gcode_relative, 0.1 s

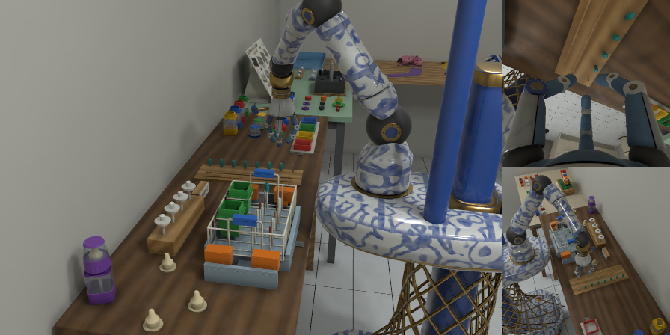R 383 -240 137, 0 -2 -100, 4 -100 2, 36, tips 0 -26 146, 22 13 147, -23 13 146. Base. Camera 121 1182 686, 23 -88 -41, -97 -24 -1

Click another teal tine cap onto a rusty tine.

G91 G1 X0.6 Y-7.6 Z-17.8 A0.2 B0.0 C0.0 S35.9
